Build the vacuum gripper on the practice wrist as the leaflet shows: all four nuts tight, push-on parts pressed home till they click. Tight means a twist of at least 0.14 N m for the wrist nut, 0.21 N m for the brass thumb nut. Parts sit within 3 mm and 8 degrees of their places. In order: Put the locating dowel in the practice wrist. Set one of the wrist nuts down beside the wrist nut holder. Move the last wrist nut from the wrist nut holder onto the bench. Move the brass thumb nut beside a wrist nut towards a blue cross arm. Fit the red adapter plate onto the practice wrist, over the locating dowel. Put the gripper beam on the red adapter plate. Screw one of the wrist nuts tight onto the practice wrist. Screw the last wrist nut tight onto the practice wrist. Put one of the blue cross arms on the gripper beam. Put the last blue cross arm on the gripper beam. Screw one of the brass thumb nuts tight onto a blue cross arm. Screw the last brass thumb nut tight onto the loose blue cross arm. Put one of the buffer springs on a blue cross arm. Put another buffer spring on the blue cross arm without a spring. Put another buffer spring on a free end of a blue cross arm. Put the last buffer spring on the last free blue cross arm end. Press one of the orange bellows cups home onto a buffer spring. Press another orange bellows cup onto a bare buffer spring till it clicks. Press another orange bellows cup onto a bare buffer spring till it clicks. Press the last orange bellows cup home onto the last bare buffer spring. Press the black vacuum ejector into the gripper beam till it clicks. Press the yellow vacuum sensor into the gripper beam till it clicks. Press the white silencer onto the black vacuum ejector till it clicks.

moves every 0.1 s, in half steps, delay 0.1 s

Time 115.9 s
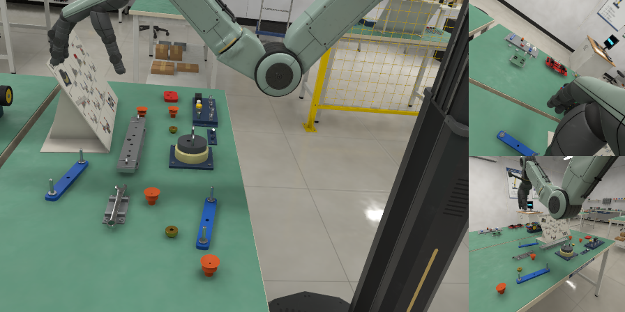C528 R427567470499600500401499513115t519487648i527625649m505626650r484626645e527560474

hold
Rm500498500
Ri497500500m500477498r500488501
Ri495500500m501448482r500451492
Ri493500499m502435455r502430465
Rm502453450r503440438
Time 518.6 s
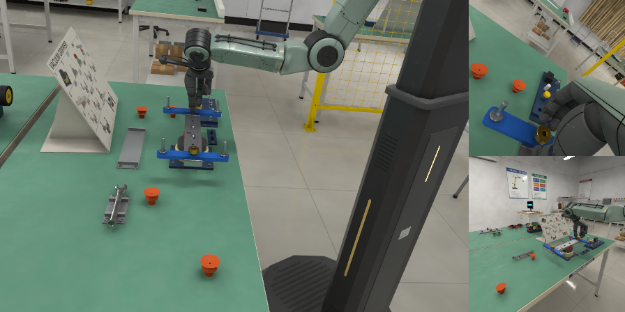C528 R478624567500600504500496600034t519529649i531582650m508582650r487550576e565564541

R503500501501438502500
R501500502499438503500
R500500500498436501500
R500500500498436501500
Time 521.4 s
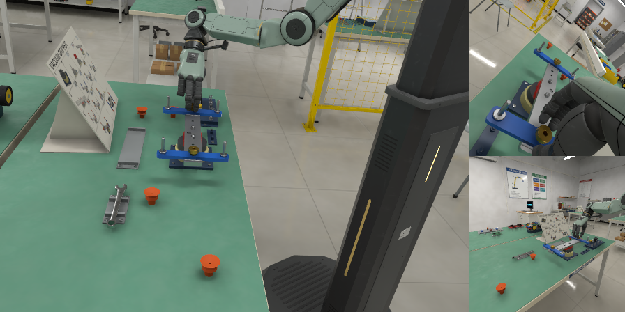C528 R478624567499600496503496400034t519529649i531582650m508582650r487548579e551554567

R497498499499438498500
R499498498500438500500
R499498498502438499500
R500498500502446499500
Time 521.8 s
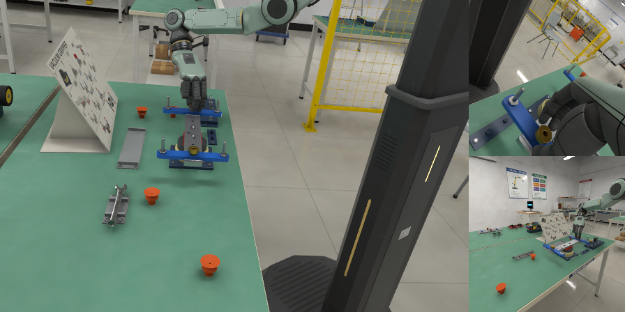C528 R477624567501600496549496413034t519529649i531582650m508582650r487548579e536542568

R500496500502470499500
hold
hold
R502500499500500500500
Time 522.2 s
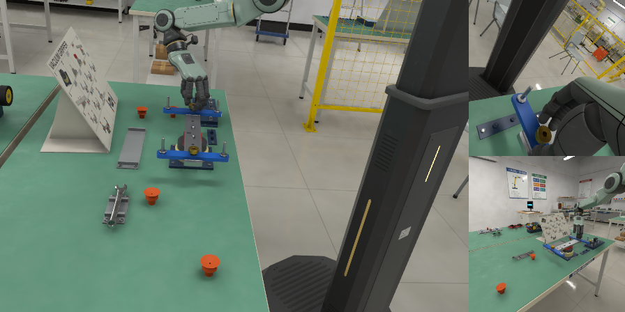C528 R477624567503600497565496424034t519529649i531582650m508582650r487548579e527533567

R500500500
Rt501503500i500498500m500498500
Rt501506500i500495500m500495500
hold
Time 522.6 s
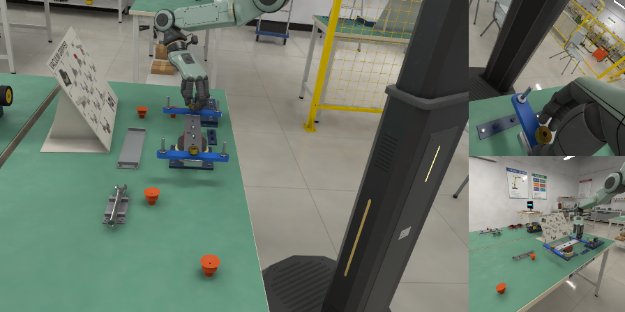C528 R477624567503600497565496424029t519532649i531580650m508580650r487548579e527533567

Rt500505500i500495500m501495500
Rt500504500i500495500m501495500
Rt500501500i500495500m501500500
Rt500502499i500499499m500499499
Rt500509498i499497499m499495498r500500498
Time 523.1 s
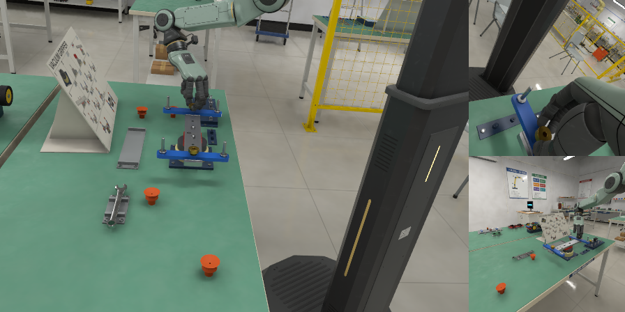C528 R477623567503600497565496424022t520535649i531575650m509577650r487548579e527533567

Rt501515496i499494498m499493497r500500496
Rt501514496
R500500500500508500500i499493498m500493497r500500496
R500500500500532500500m500493498r500500497
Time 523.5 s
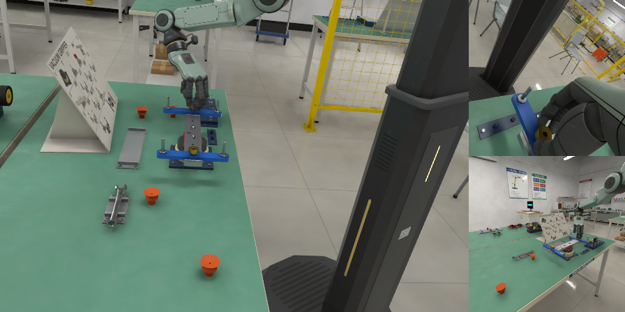C528 R477624567503600497564496424019t520537648i531575650m508576650r487548576e527533567

R500500500500554500500r500500497
R503500501500560500500t501514496i498493498m499492497r500501497
R503500501500562500500t501516496i498492498m499491497r500501497
R500500500500562500500t502518494i498491497m500490496r500501497
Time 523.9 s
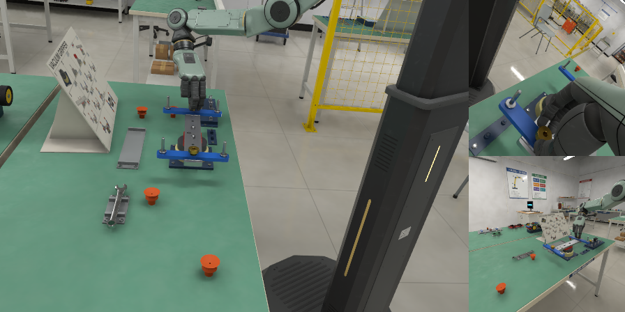C528 R478624567502600497530496405019t519537648i531575650m508576650r487549572e538544568

R500500500500562500500r500501497
R500500500499564503500
R501500502499562503500r500501498
R501500502500562500500
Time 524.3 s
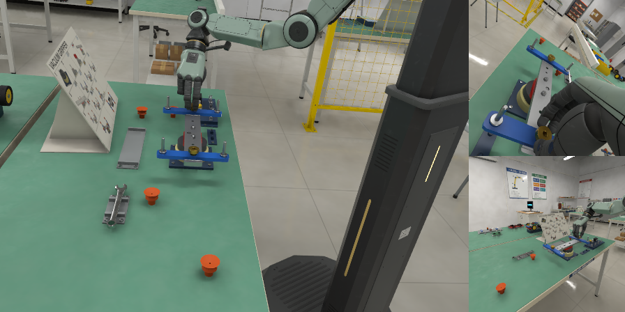C528 R478624567500600496481496402019t520537648i531575650m509576650r487550568e554555566

R500502500500562500500
R500502500501562502500
R502502499501562502500
R500502500500562500500
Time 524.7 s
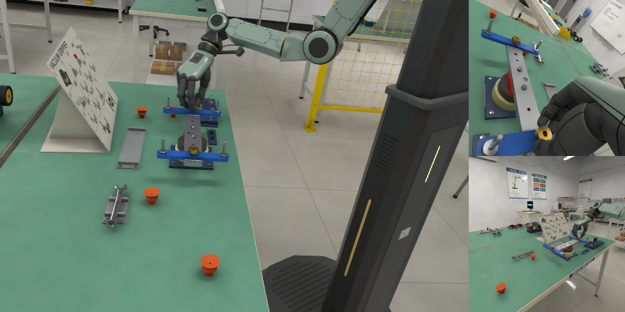C528 R478624567498600497438496422019t520537648i531575650m509576650r487551567e569564560

R500502500500562500500
R500502500500562500500
R500502500502560499500
R500502500503558501500
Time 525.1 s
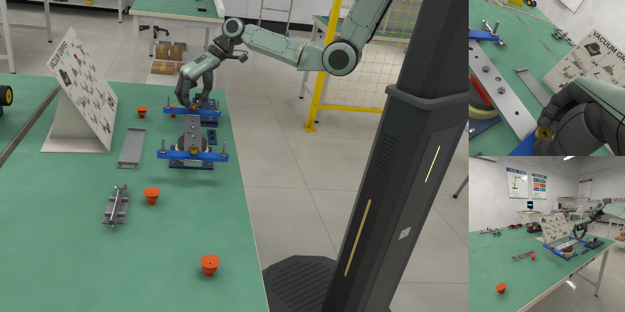C528 R478624567497600498409496459019t520537648i531575650m509575649r487551567e583568553

R500502500501558502500
R500502500500554500500
R500502500500550500500
R500504500502550499500
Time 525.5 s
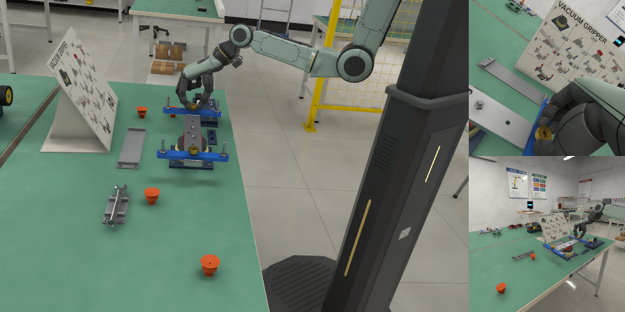C528 R478623567496600500400496506019t520537648i531575650m509575649r487551567e593570547

R500504500502550499500
R500504500500550500500t500518495r500501500
R501504502500550500500
R501504502502550499500
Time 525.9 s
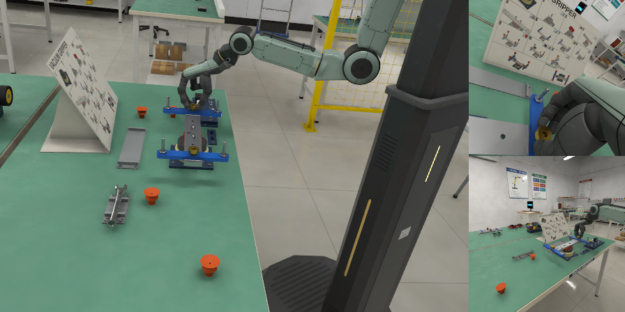C528 R478623567496600501408495538019t520537648i531575650m509575649r487551567e595570545

R500504500501552497500
R501504502499556498500
R501504502499558498500
R501504502501560497500
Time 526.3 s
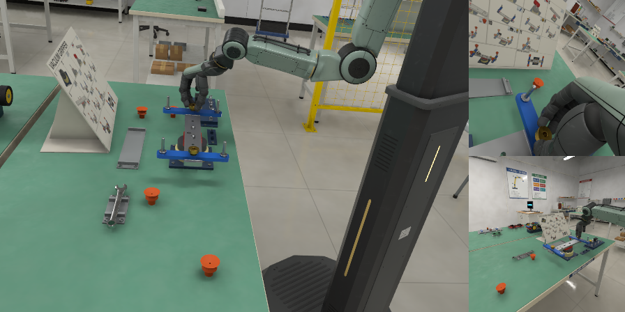C528 R478623567496600502431495572019t520537648i531574649m509575649r487552567e591570544

R500504500501562497500
R500504500501562497500
R501504502501562497500
R503504501500562496500
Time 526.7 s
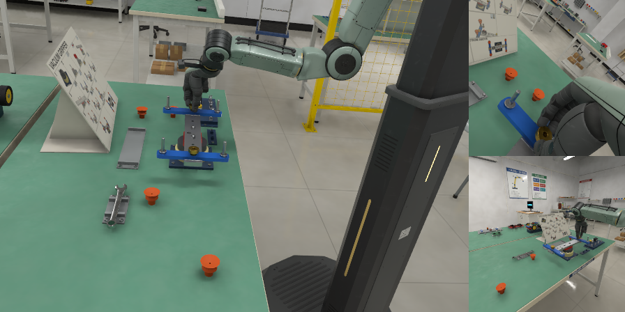C528 R477623567498600504477495597019t519537648i531574649m509575649r487552567e575567542

R503502501498562497500
R501502502499564498500
R501502502501564497500
R502502499501562497500
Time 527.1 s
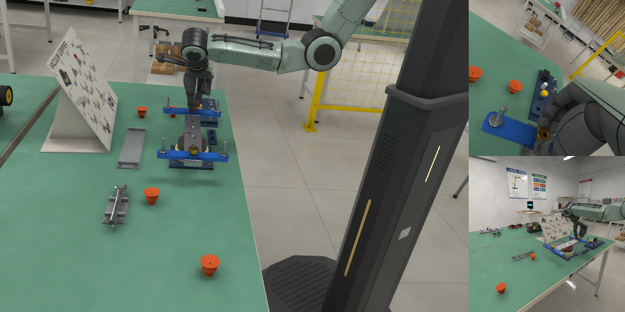C528 R477624567500600504520496598019t519537648i531574649m509575649r487552567e563563540

R500502500499562498500
R501502502498562497500
R503500501499550498500
R503500501499526498500
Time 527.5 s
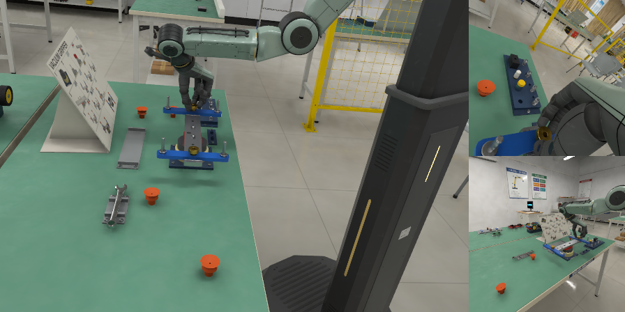C528 R477624567502600504562496578019t519537648i531574649m509575649r487552567e546554541

hold
hold
Rt501517495i499494498m499493497
R502502499t500507498i500497499m500497499
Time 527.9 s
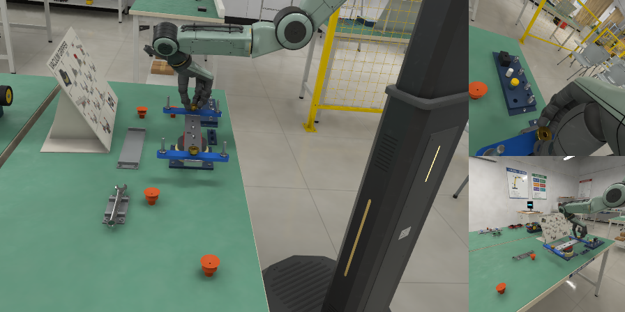C528 R477624567503600503567496574019t519536649i531574649m509575649r487552567e542551542

Rt500499500i500501500m500501500
R502502499500494500500
R502502499498472501500t500499500m500501500
R502502499498450501500i500501500m500501500
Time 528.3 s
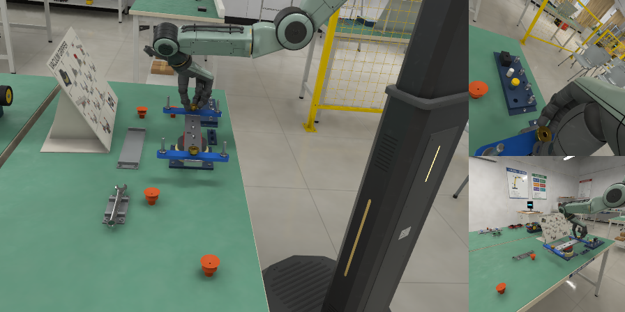C528 R477624567503600503564496577023t520534649i531576650m509576649r487552567e542551542

R502500499501440502500t500498500i500502500m500502500
R502500499501436502500t500495500i500506500m500505500r500499502
R500500500499434503500t500494500i500506500m500505500r500499506
R500500500499434503500t500497500r500499506
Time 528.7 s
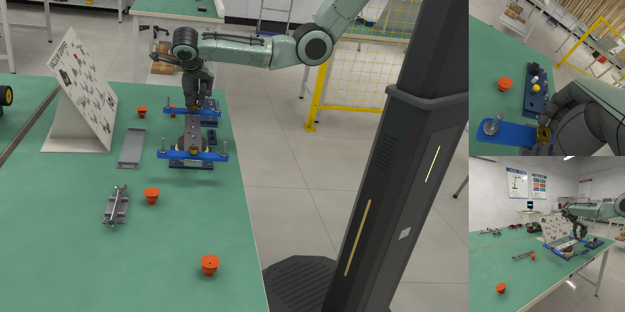C528 R478624567502600504524496597030t520531649i531580650m509580649r487551568e557560540

R500500500501436502500m500502500r500499507
R500498500501436502500t500501500r500499506
R500498500499436503500r500498505
R500498500499436503500r500499503
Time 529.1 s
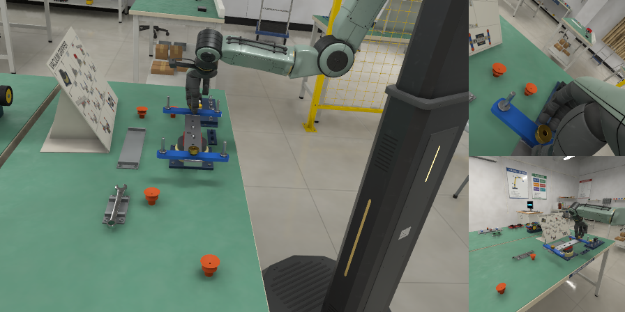C528 R478624567500600503476497597034t520529649i531583650m509582649r487549577e573566542

R500498500499436503500
R501498502500436504500r500500501
R499498503500438504500
R498496501499442503500
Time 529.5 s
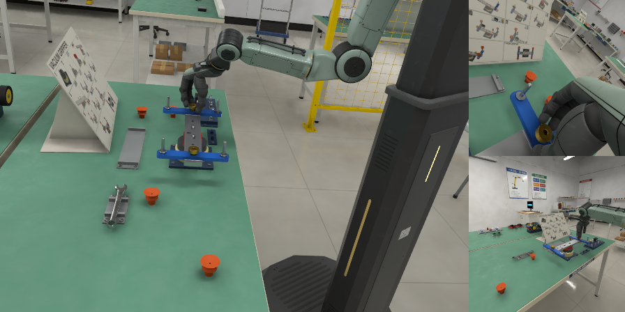C528 R478624567498600503434497575034t520529649i531583650m509583649r487548579e587570544

R498496501499444503500
R500498500499446503500
R498496501500448504500
R499496503500450504500
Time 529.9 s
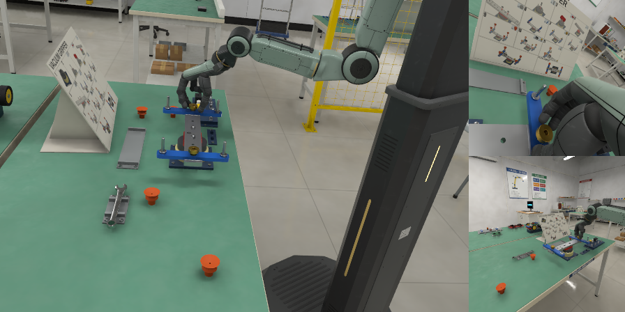C528 R478624567497600501409497541034t520529649i531583650m509583649r487548580e594570545

R499496503501450502500
R499496503500450500500
R499498503498450501500
R501500502498448501500
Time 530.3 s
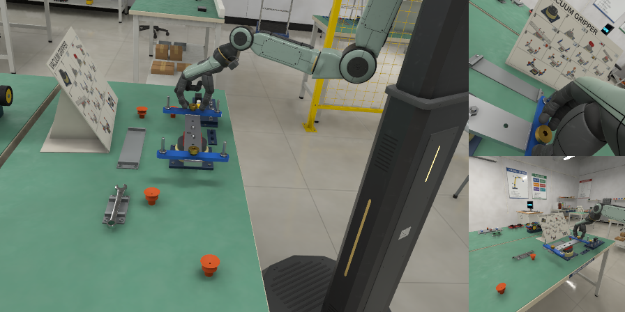C528 R478624567496600500400496499034t520529649i531583650m509583649r487548580e592570547

R498498501498446501500
R498498501498444501500
R499498503500442500500
R499498503500440500500
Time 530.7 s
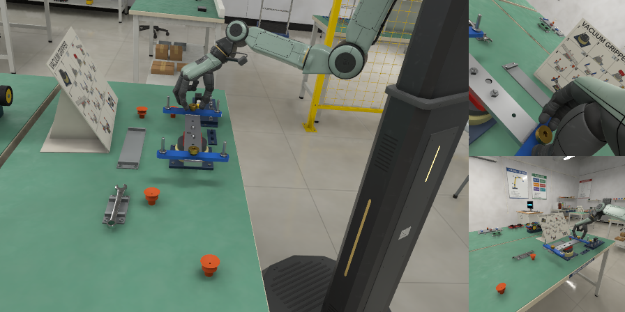C528 R478624567496600498407496463034t520529649i531583650m509583649r487548580e587569550

R499498503500438500500
R499500503499438498500
R498500501499438498500
R498498501499436498500
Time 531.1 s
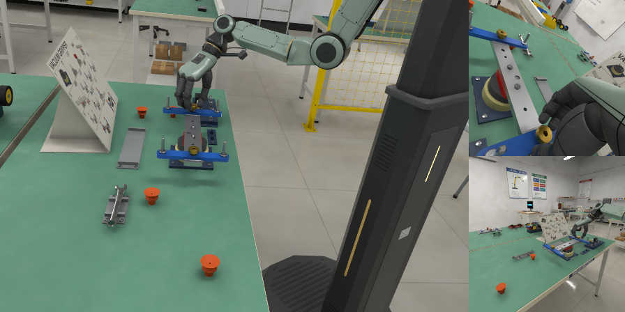C528 R478624567497600497440496420034t520529649i531583650m509583649r487548580e571564559

R498498501499438498500
R498498501500438500500
R498498501500438500500
R498498501501438497500
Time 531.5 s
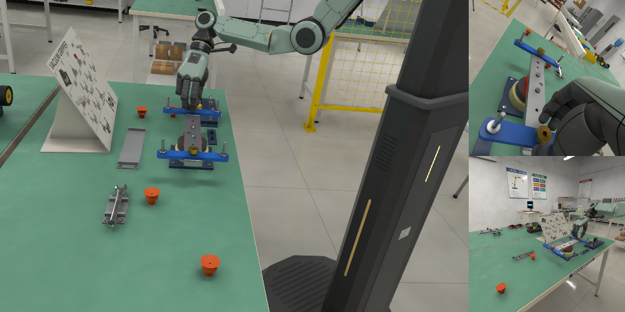C528 R478624567498600496478496403034t520529649i531583650m509583649r487548580e560559564

R498500501501438497500
R497500499502438499500
R499498498502438499500
R499498498502438499500
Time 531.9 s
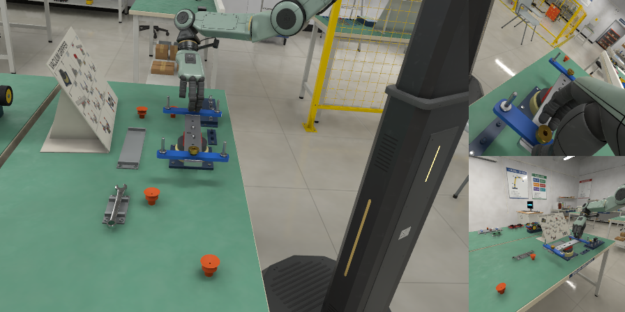C528 R477624567500600496526496403034t520529649i531583650m509583649r487548580e543548568

R499498498502440499500
R499498498502446499500
R500498500502466499500
hold
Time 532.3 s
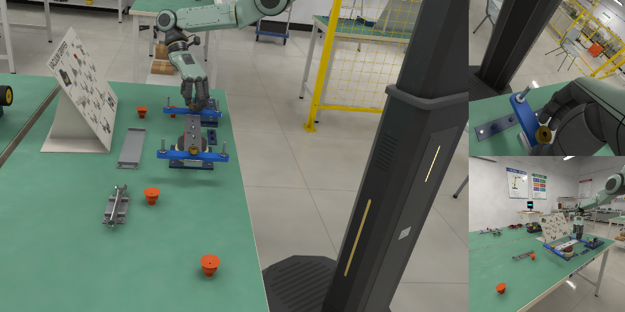C528 R477624567502600497564496423034t520529649i531583650m509583649r487548580e529535567

hold
hold
hold
Rt500502500i500499500m500499500
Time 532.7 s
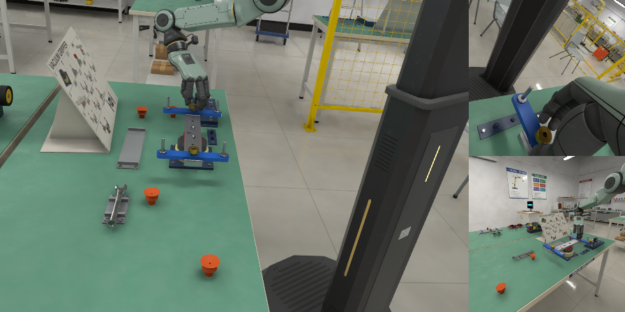C528 R478624567502600497565496424034t520529649i531583650m509583649r487548580e527534567

Rt500505500i500496500m500496500
Rt500505500
Rt500505500i500496500m500496500
Rt500504500i500496500m500496500
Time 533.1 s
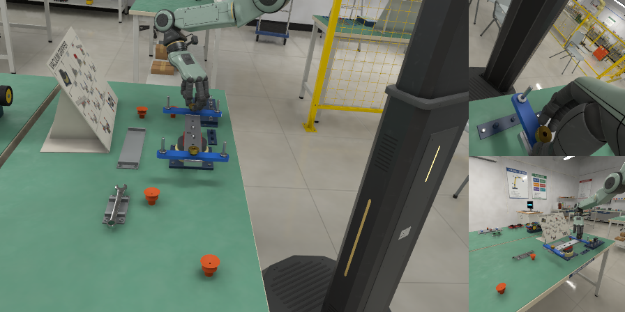C528 R477624567503600497565496424025t520535649i531579650m509579649r487548580e527534567

Rt500504500i500496500m500496500
Rt500499500i500496500m500501500
Rt500501500i499500500m500499500
Rt500509498i499498499m499496499r500500499
Rt501515496i499495498m499493498r500500496
R500500500500504500500t501512497m499495498
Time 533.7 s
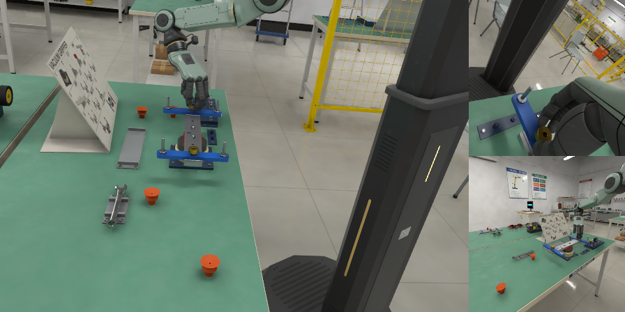C528 R477624567503600497565496424022t520536649i531576650m508577650r487548579e527534567

R500500500500524500500t501513496m500494497r500500496
R500500500500548500500i499494498r500500497
R503500501500560500500t501514496m500494498r500500497
R503500501498562501500t502515495i499493498m500493497r500500497
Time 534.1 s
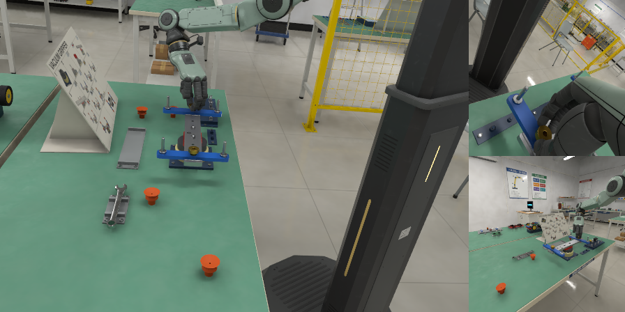C528 R477624567502600497544497410020t519538648i531576649m508577649r487548574e537543568

R500500500498562501500t502517495i498492498m500492497r500501497
R502500499500562500500m500491497r500501497
R502500499500562500500t502517495r500501497
R502500499498562501500
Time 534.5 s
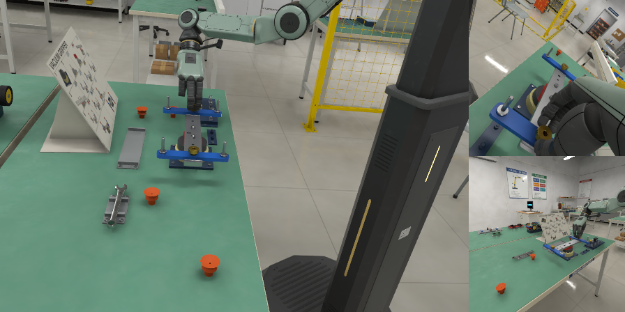C528 R478624567501600496503496400019t519538648i531576649m508576649r487549571e548552567

R500500500499562503500r500501498
R500500500501562502500
R502500499500562500500
R500502500500562500500r499501499
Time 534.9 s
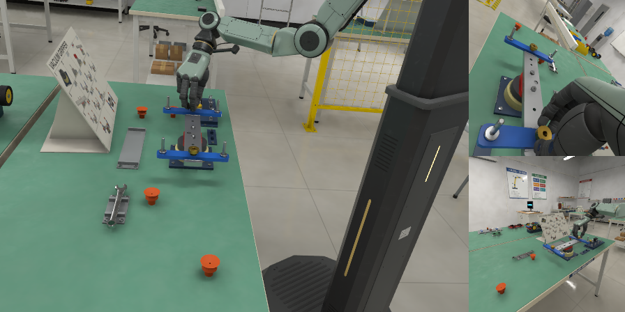C528 R478624567499600496456496410019t519538648i531576650m508576649r487550568e564561562

R500502500500562500500
R502502499501562502500
R499502498501562502500
R499502498502562499500
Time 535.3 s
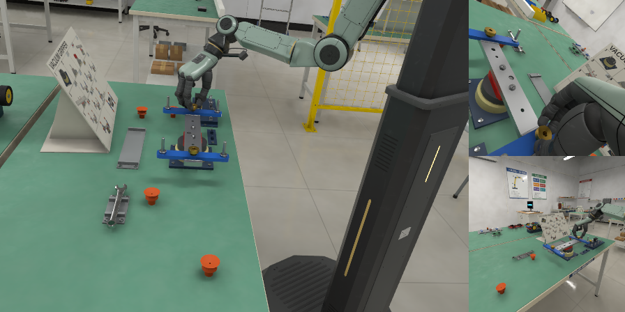C528 R478624567497600497416496446019t520538648i530576650m508576649r486551567e582568553

R500502500502560499500
R500502500500556500500
R500502500500554500500
R500504500500552500500
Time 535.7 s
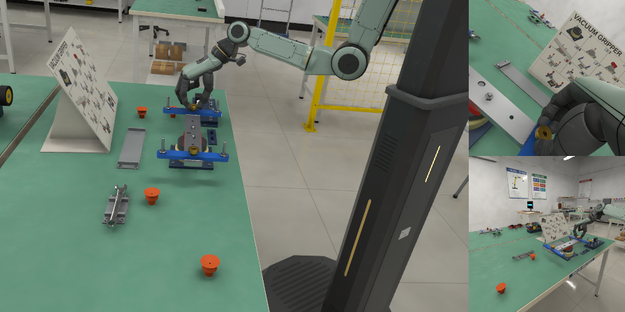C528 R478624567496600499401496488019t520538648i530576650m508576649r486551567e591570548

R500504500503550501500
R500504500502550499500
R500504500500550500500
R500504500500550500500
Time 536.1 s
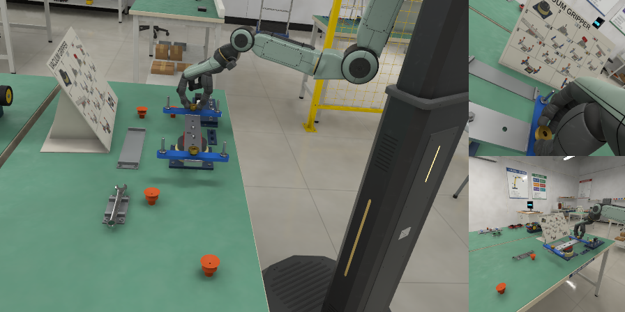C528 R478624567496600501403496522019t520538648i530576650m508576649r486551567e594570546

R498504501501550497500
R498504501501552497500
R500504500501554497500
R500504500501556497500
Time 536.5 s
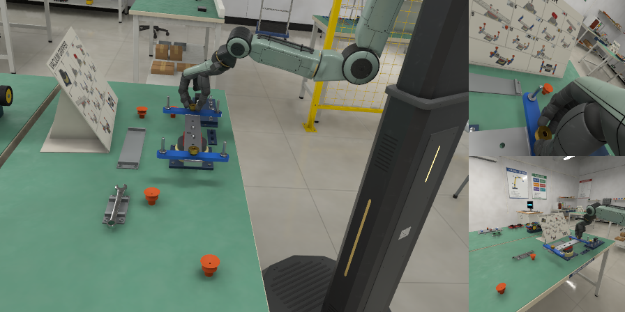C528 R478624567496600502421496562019t520537648i530575650m508575649r486551567e591570544

R500504500501560497500
R501504502501562497500
R501504502501562497500
R501504502501562497500
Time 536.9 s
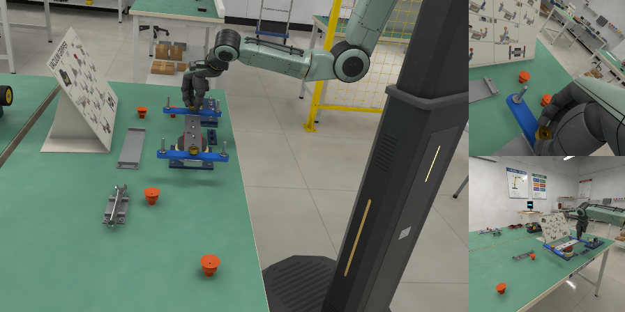C528 R478624566497600504457495590019t520537648i530575649m508575649r486551567e580568542

R499504503499562498500
R501504502498564497500
R501502502500564496500
R501502502500562496500
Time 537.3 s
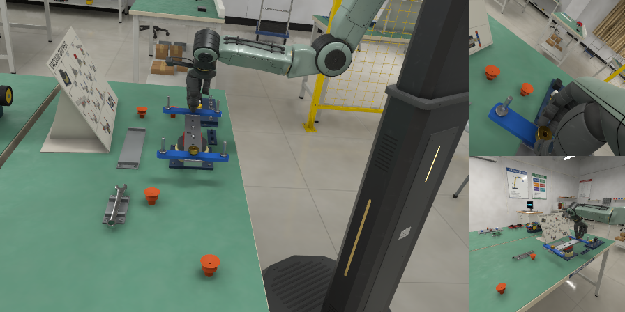C528 R477624566498600504497496600019t519537648i530575649m508575649r486551567e569565541

R501502502498562497500
R501502502498564497500
R501502502498564497500
R501502502498558497500
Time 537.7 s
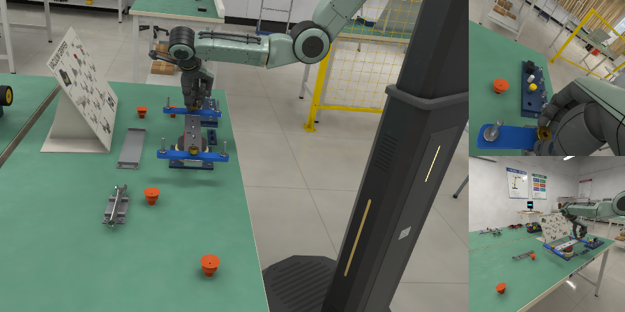C528 R477624567501600504549496587019t519537648i530575649m508575649r486551567e548555541

R503500501498536497500
R503500501
hold
hold
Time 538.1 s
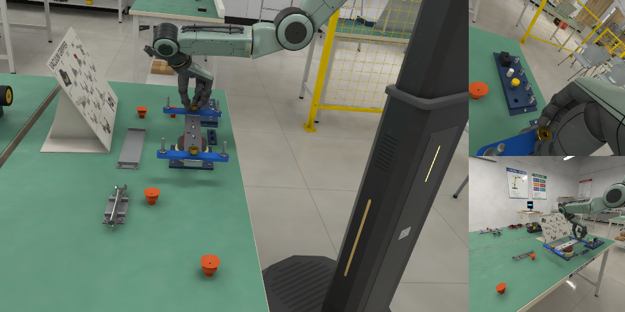C528 R477624567502600504567496574019t519537648i530575649m508576649r486551567e542551542

R503502501t501509498i500496499m500496499
Rt499500500i500499500m500500501
Ri500501500m500501500
R503502501500496500500t500499500
R502502499498474501500i500502500m500501500
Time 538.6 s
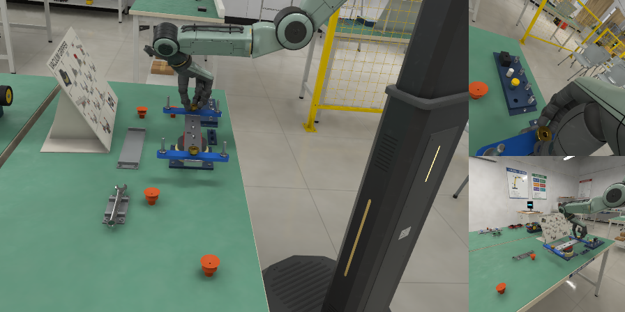C528 R477624567502600504567496574022t519535649i531576650m508576650r486551567e542551542

R502502499497450499500t500500499m500502500
R503502498500440500500t500496500i500505500m500505500r500500501
R504500500501438502500t500494500i500505500m500506500r500498506
R503500501500436500500t501495500m500504500r501497508
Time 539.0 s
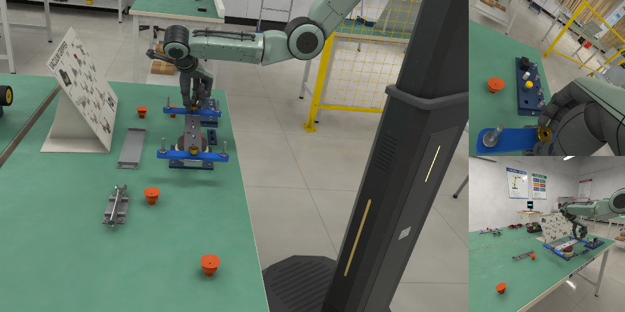C528 R477624567502600503541496591026t519534648i531578650m508579650r486551567e553558540

R502502499500436500500t501498500r501497508
R502502499501438502500r500499506
R500500500499438503500r500500504
R501500502499438503500r500501503
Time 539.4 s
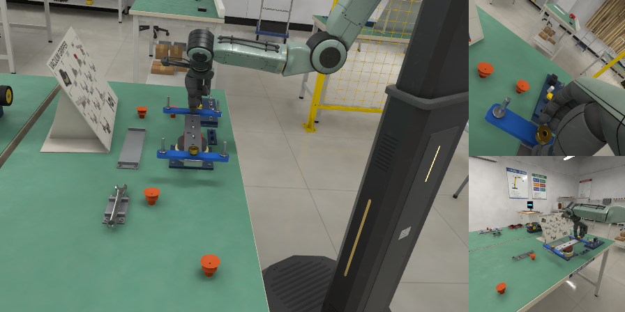C528 R478624567500600504493496600034t519529649i531582650m508583650r487548577e569565541

R503500501499438503500
R502502499498438501500r500500501
R500502500499438503500
R501500502499440503500
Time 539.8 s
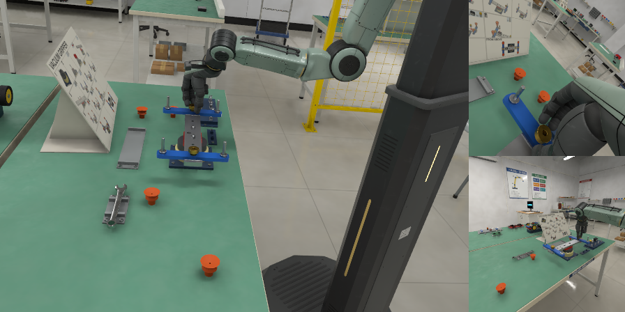C528 R478624567499600503448497585034t519529649i531582650m508583650r487549579e584569543

R501500502499442503500
R498500501499444503500
R500500500498448501500
R500498500498450501500
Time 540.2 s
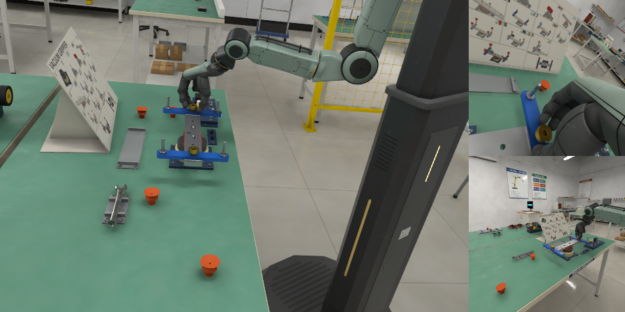C528 R478624567497600502413496550034t519529649i531582650m508583650r487548580e594570545

R501500502498450501500
R499500503498450501500
R499498503498450501500
R499498503498450501500
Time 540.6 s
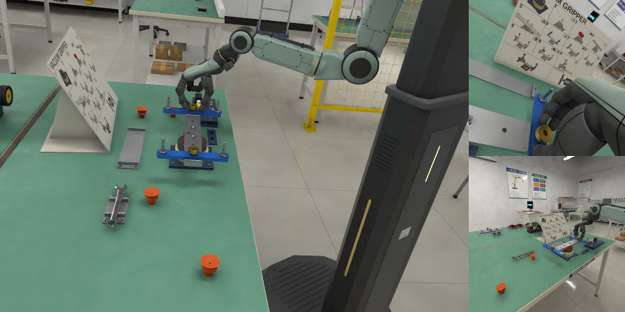C528 R478624567496600501401496513034t519529649i531582650m508583650r487548580e593570546

R500500500498450501500
R498500501500448500500
R499500503500444500500
R499500503498440501500
